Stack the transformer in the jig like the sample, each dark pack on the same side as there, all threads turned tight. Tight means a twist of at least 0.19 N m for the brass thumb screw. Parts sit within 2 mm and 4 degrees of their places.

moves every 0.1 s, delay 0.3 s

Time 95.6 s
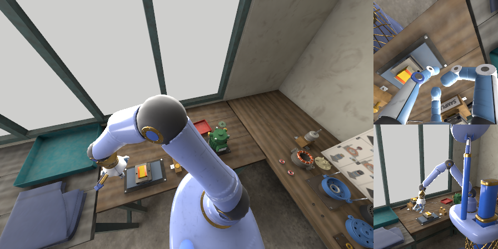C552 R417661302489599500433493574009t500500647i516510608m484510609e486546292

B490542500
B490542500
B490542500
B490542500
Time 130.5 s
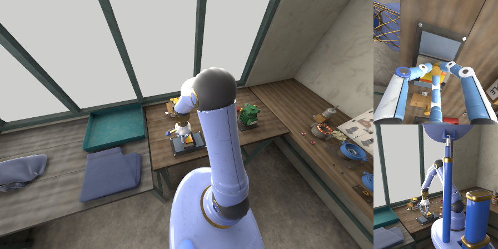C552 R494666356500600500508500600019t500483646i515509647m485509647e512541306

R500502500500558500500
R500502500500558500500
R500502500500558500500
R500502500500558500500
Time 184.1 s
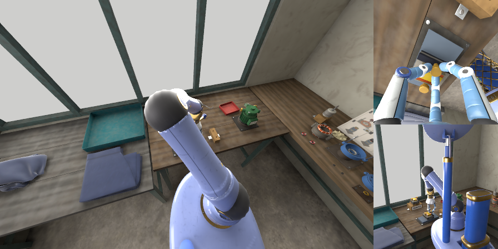C552 R509666360501600501515501401019t500483646i516508647m484509646e485551301

Rt500496500i503503500m496502500
Rt500493500i506504500m495503500
Ri505503499
hold
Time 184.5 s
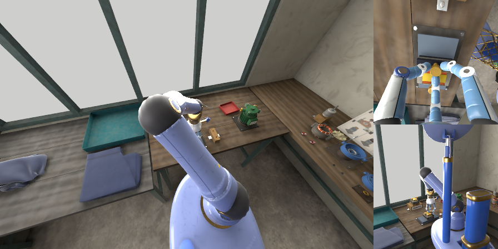C552 R509666360501600501487501401024t500480646i518510647m482510646e483553301

R500500500500497500500t500499500
R500500501500482500500
R500499501500465500500
R500499500500452500500
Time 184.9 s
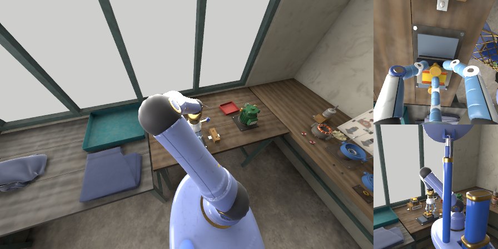C552 R509666360501600501488501401036t500474646i523513647m477513646e483553301

R500500499500445500500
R500500500500442500500
R500499500500443500500
R500499500500443500500
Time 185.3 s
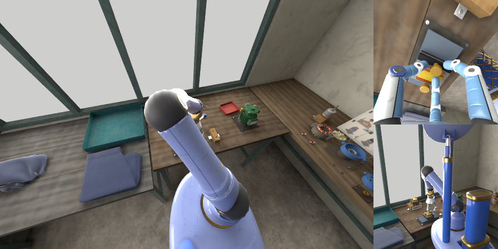C552 R509666361501600501522500402037t500473646i523513646m477513647e487550302

R500499500500442500500
R500499500500442500500
R500499500500441500500
R500500500499442500500
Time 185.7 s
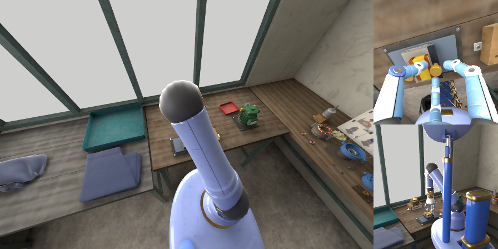C552 R509666360501600501588499452037t500473646i523513646m477513647e496546303

R500500500500442500500
R500499500500442500500
R500499500500443500500
R500500501500442500500
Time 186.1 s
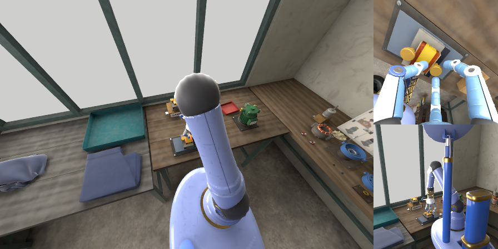C552 R509666361501600501590499545037t500473646i523513646m477513647e504543305

R500500500499442500500e512499504
R501500500499442500500
R500500500500443500500
R500500500500442500500
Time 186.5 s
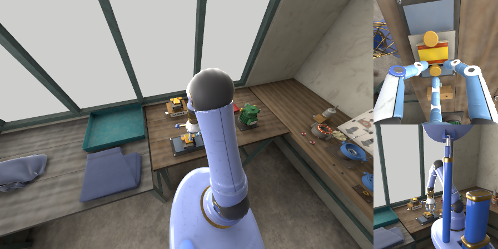C552 R509666361501600501525499597037t500473646i523513646m477513647e512541307

R500500500500442500500
R500499500500442500500
R500499500500442500500
R500500500500443499500
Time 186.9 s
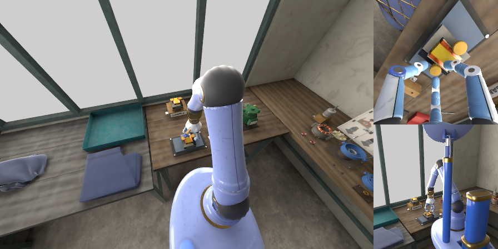C552 R509666361501600500443500582037t500473646i523513646m477513647e517541308

R500500500500443499500
R500500500500442500500
R500500500499442500500t500503500i498499500m502499500
R500500500499442500500t500505500i496498500m504498500
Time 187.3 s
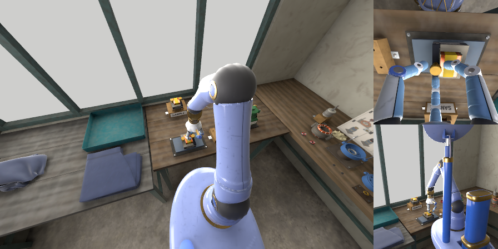C552 R509666361501600501401501511037t500473646i523513646m477513647e523541310

R500500500500442500500m504498500
R501500499500443500500t500505500i496498500m504498500e511501503
R500500499500443500500t500505500i496498500m504498500
R500500500500448500500t500505500i496498500m504498500
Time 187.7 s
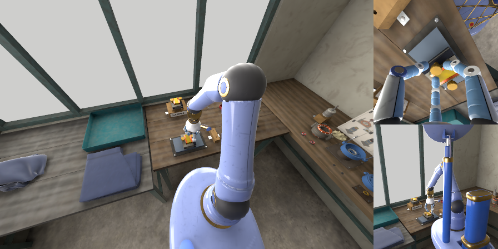C552 R509666361501600500420501440035t500475646i523513646m478512647e529541312

R500500500500456500500t500505500i496498500m504498500
R500500500500474500500t500501500i500499500m501500500
R500500500500493500500t500506497i493495496m509496496
R500500500500517500500t500512494i485491492m516492491
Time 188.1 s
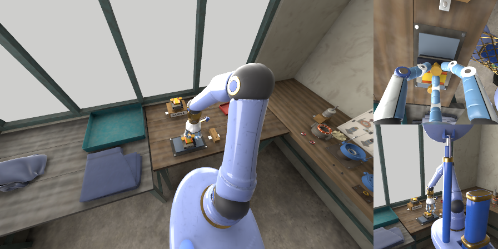C552 R509667361501600500499500400023t500482647i518511647m483510647e535542313

R500500500500536500500t500516491i480488488m521489487
R500499500500548500500t500515492
R500499500500555500500m519489489
R500499499501557500500i479491489
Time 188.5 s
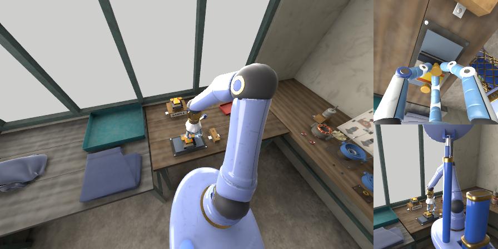C552 R509667361501600500512500401020t500483646i517509646m484509646e536543314

R500499499501558500500m518488489
R500499499500558500500
R500499500500558501500
R499499500500558501500
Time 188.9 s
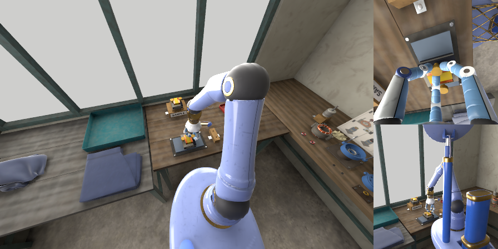C552 R509667361501600500449501414019t500484646i517508646m486509646e530542312

R499499500500558500500
R499499500500558500500
R499498500500558500500i479493489m518489489
R499498500500558500500e482500494
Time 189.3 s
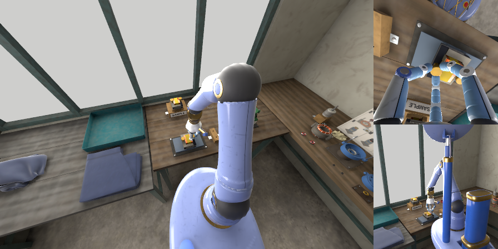C552 R509667361501600500400501493019t500484646i517508646m485509646e525541311

R499499501501558500500
R499499501501558500500
R499498501500558500500
R499498501500559500500
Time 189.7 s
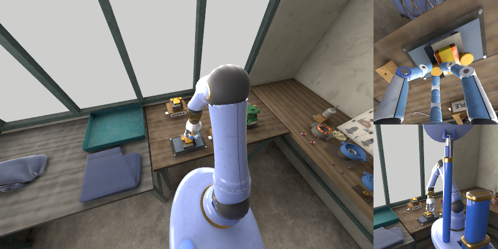C552 R510667360501600500429501571019t500483646i516508646m485508646e518541309

R499499501501558500500
R499499501501558500500
R500498501500558500500
R500498501500558500500
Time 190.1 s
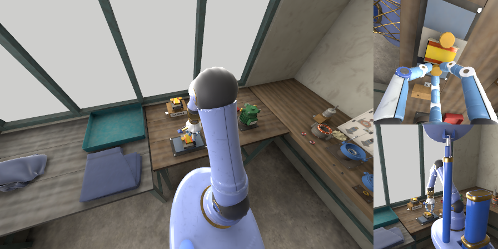C552 R509666360501600500507500600019t500483646i516509646m484508646e512541307

R500499501501558500500
R500499501501558500500
R500498501500558500500e479506495
R501499501500558500500
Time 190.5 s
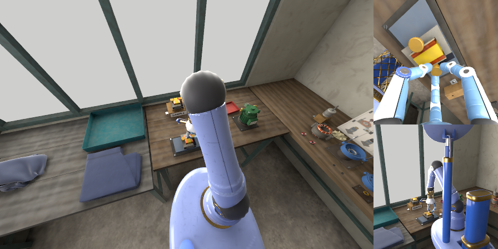C552 R509666360501600500580499560019t500483646i515509646m484508646e506543306

R501499500500558500500m520490488
R501498500500558500500
R501499500500559499500
R501499500500559499500
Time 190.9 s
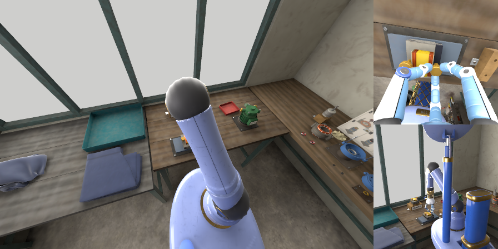C552 R509666360501600500599499489019t500484646i515509646m484508646e498545304

R501499500500556500500t500511495i485493493m516493492
R501499499500552500500t500504499i495498498m505497498
R501499499500545500500t500499500i500501500m499500500
R501499500500527500500t500499500i501501500m499500500
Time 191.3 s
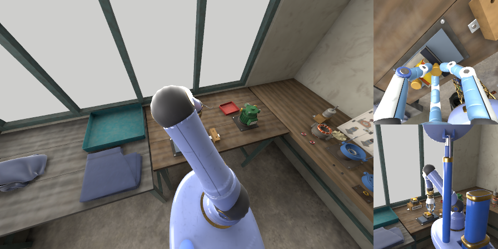C552 R509666361501600501548500412019t500484646i515509646m484508646e489549302

Rt500498499m499501499
Rt500498499i501501499m498501499
Rt500494500i504503500m495503500
Rt500494500i505503500m495503500
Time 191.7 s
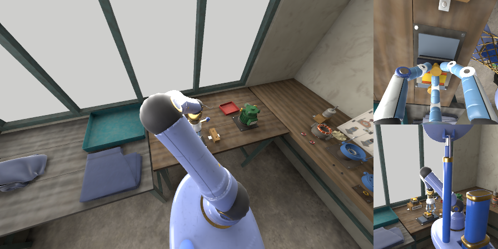C552 R509666361501600501488501401023t500482647i517510647m482509647e483553301

Rt500495500
Rt500497500
R500500499500495500500m500501500
R499500499500479500500i501500500e504497500
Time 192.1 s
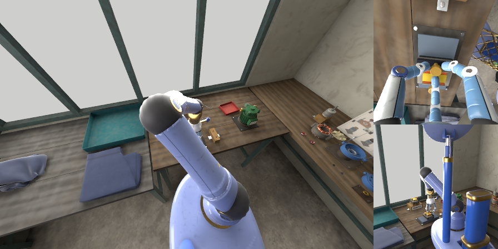C552 R509666361501600501487501401032t500476646i520512646m478512646e483553301

R499500500500462500500
R499499500500450500500
R501499500500444500500
R500499499500442500500
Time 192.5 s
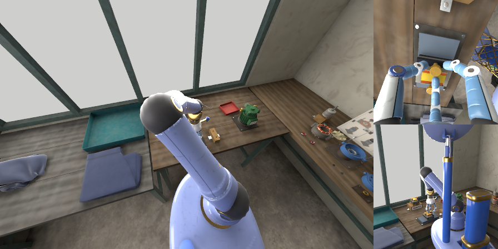C552 R509666360501600501500501400037t500474646i522513646m477513646e484552301

R500500500500441500500
R500500500500442500500
R500499500500442500500
R500499500500442500500
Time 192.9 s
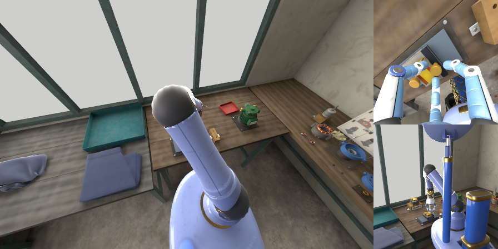C552 R509666360501600500571499430037t500474646i523513646m477513646e492548303

R500499500500442500500
R500500500500442500500
R500500500500442500500
R500499500500443500500
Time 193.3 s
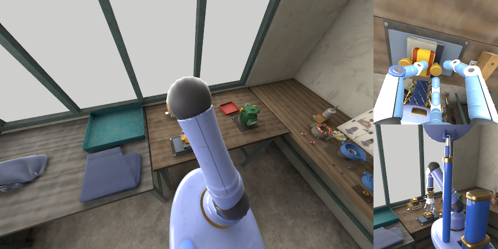C552 R509666360501600501600499508037t500474646i523513646m477513646e500544304

R500499501500443500500
R500500500499443500500
R500500500499442500500
R500500500500442500500
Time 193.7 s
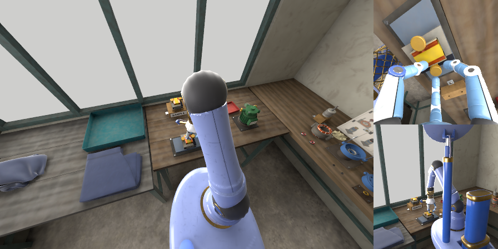C552 R509666360501600501567498574037t500474646i523513646m477513646e508542306

R500499500500442500500
R500499500499442500500
R500500500499442500500e511500503
R500500500500442500500
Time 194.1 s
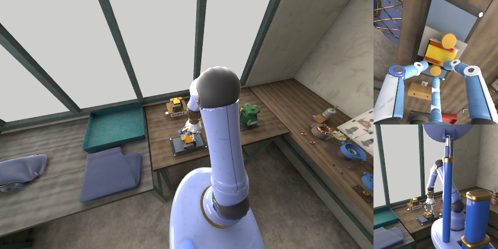C552 R509666360501600501478499598037t500474646i523513646m477513646e515541308

R500500500500442500500
R501500500500442500500
R500500500500443500500
R500500500500442500500
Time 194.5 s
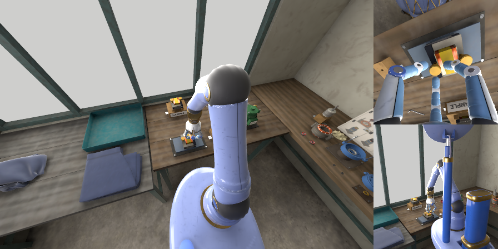C552 R509666360501600500412501547037t500474646i523513646m477513646e520541309

R500500500500442499500t500503500i497498500m503498500
R500500500500442499500t500504500i496498500m504498500
R500500499500442500500i496498500m504498500
R501500500499442500500t500504500i496498500m504498500
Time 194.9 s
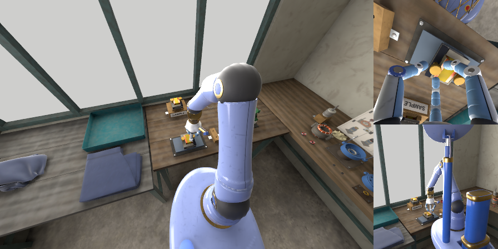C552 R509666361501600500407501464037t500474646i523513646m477513646e526541311

R500500500500444500500t500504500i496498500m504498500
R500500500500449500500t500504500i496498500m504498500
R500500500500459500500t500504500i501500500m504497500e508502502
R500500500500478500500t500502501i501500500m504497500
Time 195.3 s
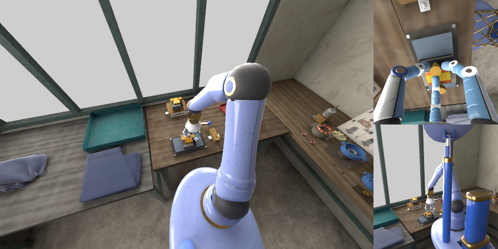C552 R509666360501600500466501406028t500478646i519511646m481511646e533542313

R500500500500498500500t500503499i494496497m506497497
R501500500500521500500t500507496i485491493m512494493
R500500500500539500500t500510494i483490491m515493491
R500499500500550500500t500511494i483491491m516492491
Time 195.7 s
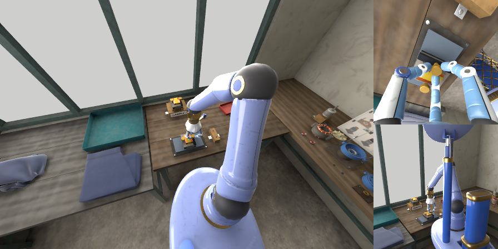C552 R509666360501600501523500403023t500482647i518511647m484509647e536543313

R500499500500556501500t500512494i481491490m517491490
R500499500501558500500t500514493i479490488m519490489
R500499500500558500500
R500498500500558500500
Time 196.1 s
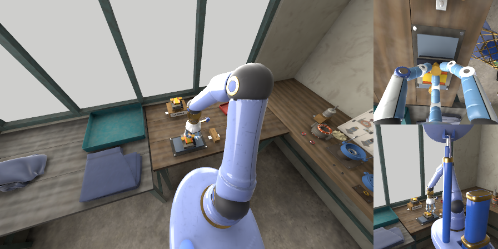C552 R509667360502600500475500403020t500483646i517509646m485508646e533542313

R500498500500558500500
R500499500500558500500
R500498500500558500500
R499498500501559500500
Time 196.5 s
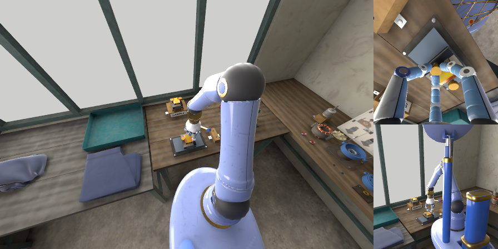C552 R509667360501600500411501455019t500483646i516509646m485508646e527541311

R499498500501559500500
R499498500500558500500e483499495
R499498500500558500500
R499498500500558500500
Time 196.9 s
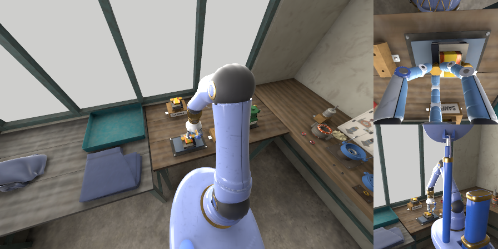C552 R509666360501600500408501539019t500482646i516508646m485508646e521541309

R499498500501558500500i479492489m520492489
R499498500501558500500
R499498500500558500500
R499499500500558501500
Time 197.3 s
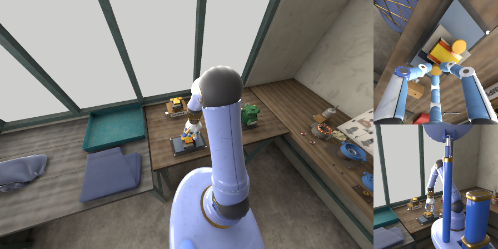C552 R509667360501600500469500595019t500482646i516508646m485508646e515541308

R499498500500559500500
R499498500500558500500
R499499501500558500500e480505494
R500499501501558500500i480489488m521491487
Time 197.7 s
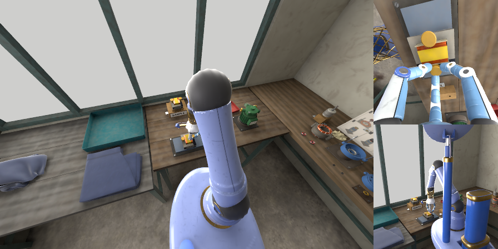C552 R509667360501600500552500586019t500483646i515510646m485508646e509542306

R500499501500557500500
R500498500500558500500
R500499500500559500500
R500499500500558499500
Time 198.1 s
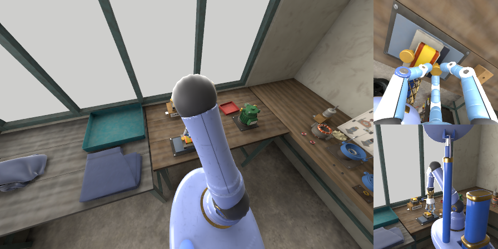C552 R509666360501600501598499517019t500483645i515510646m485508646e501544305

R500499500500558500500
R501498500500558500500
R501498500500556500500t500509496i486494493m514494493
R501499500500551500500t500502499i496499499m503499499e478513496
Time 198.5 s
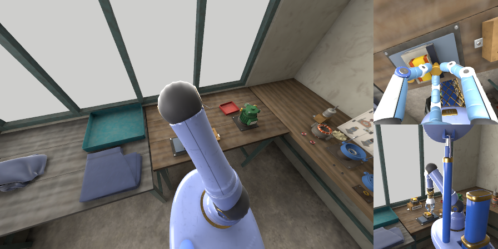C552 R509666360501600500578499437019t500483645i516509646m485509646e493547303

R501499500500541500500t500499500i500501500m499500500
R501499500500522500500t500499500i501501500m499500500
Rt500498499i501501499m498500499
R500500499500501500500i502501499m498500499
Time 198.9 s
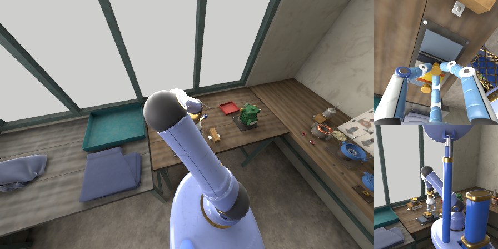C552 R509666360501600501507501400020t500482646i516509647m485509646e485552301

Rt500494500i505503500m494503499
Rt500494501
hold
R500499500500490500500m498501501
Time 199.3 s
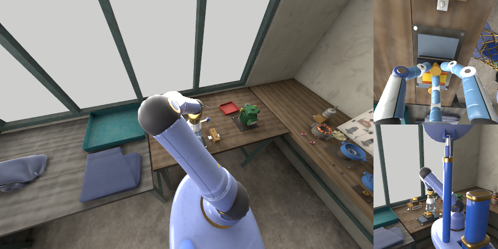C552 R509666361501600501488501401024t500480646i518510646m483510646e482554301

R500499500499474499500
R500499500500460499500
R500500500500450500500
R500500500500446500500
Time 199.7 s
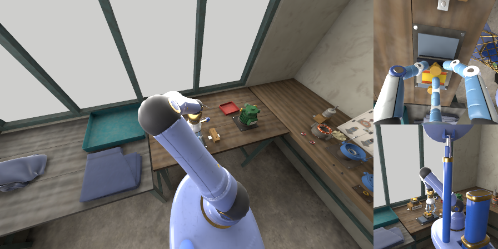C552 R509666360501600501493501400036t500474646i522513647m477513646e483553301

R500499500500445500500t500499500
R500499500500445500500
R500499500500445500500
R500499500500444500500
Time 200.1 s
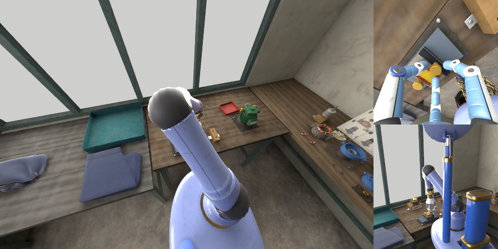C552 R509666360502600501558500418036t500474646i523513647m477513647e490549302

R500500500499444500500
R501500500500445500500t500504500i496497500m505497500
R500499500500445500500
R500499500500444500500t500504501i495497500m505497500
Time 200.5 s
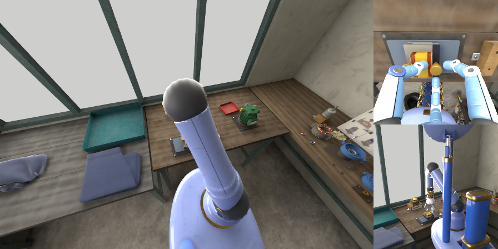C552 R509666360502600501597499476037t500473646i523513647m477513647e498545304

R500499501499444500500t500504501i495498500m505497500
R500500501499448500500t500505500i495498500m505497500
R500500500500454500500t500506500i495497500m503499500
R500500500500466500500t500501500i495497500m500500499
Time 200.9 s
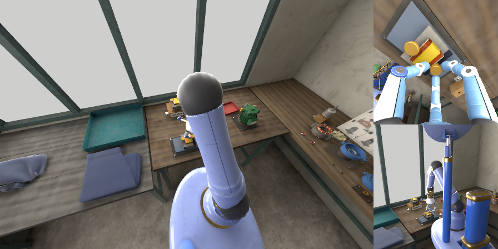C552 R509666360501600501578498563028t500477646i519511647m481511647e506542305

R500500500500484500500t500512494i485490491m517492491
Rt500523486i473483478m531484478
Rt500524486i473483478m531484478
R501499499500508500500m530484479
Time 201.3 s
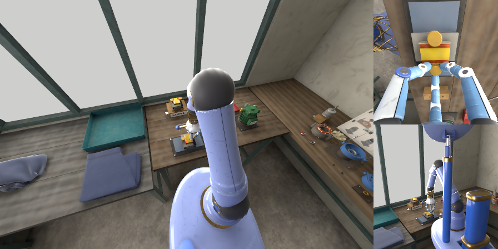C552 R509666361501600501522499598022t500481648i515510648m482509648e511541307

R501499500500523501500
R500499500500536501500t500524486i471483477m530482477
R500499500500545500500t500522487i472484479m528483479e485503495
R500499500500549500500t500525485i469482475m531481476
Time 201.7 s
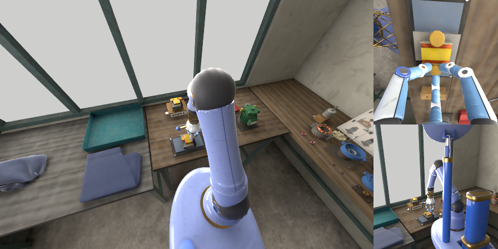C552 R509666360501600501523499597018t500482646i514509646m485509646e511541307

R500499500500550500500t500524486i470483477m529482478
R500499500500547500500t500527484i467481473m533480474
R500499500500543500500t500526484i468482474m531480475
R500499500500540500500t500524486i470484477m528481478
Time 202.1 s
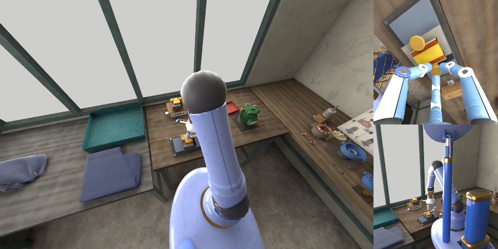C552 R509666360501600501575499567018t500483646i514508646m485509646e506542305

R499499500500541500500t500527484i466482473m530478475
R499499501501539500500t500529481i462481468m532476471
R500499500501534500500t500531480i460482466m532473469
R500498501500523500500t500530480i459485466m530471469
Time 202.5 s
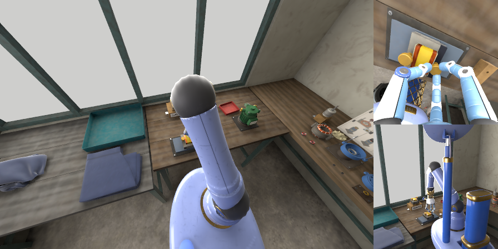C552 R509666360501600500600499508018t500483646i516507646m487510646e501544305

R500498501500511500500i458486465m528469470
Ri457487465m527469470
hold
Rt501530480i457488465m527467469
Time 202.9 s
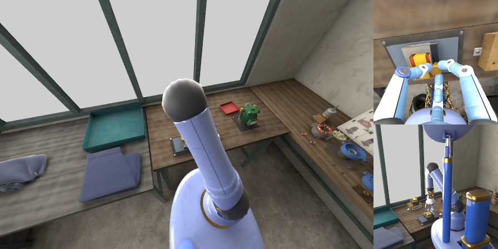C552 R509666360501600501592499461018t500483646i518503646m491514645e497545303

R500498501500507500500
R500498501500521500500t501530480i456489465m526466469e489505498
R500498500500530500500
R500499500500533499500t501530480i456490465m526465468
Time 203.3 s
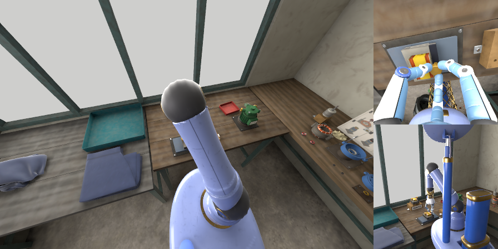C552 R509666360501600501591499459018t500483646i517504646m491513645e496545303

R501499500500527500500
Rt501530480i456491465m525464468
R501498500500504500500t502530480i455492465
Rt502530480m525463468
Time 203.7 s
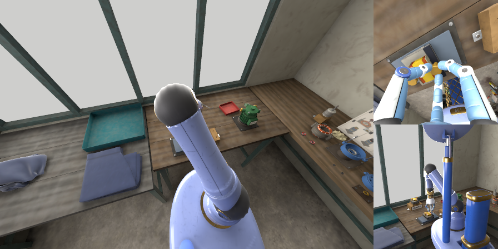C552 R509666360501600501570499428018t500483646i517504646m491513645e491548302

Rt502530480i455493465m525463468
Rt501516491i473495485m518478484
Rt500501500i500499500m501500500
Rt500499500i501500500m500501500
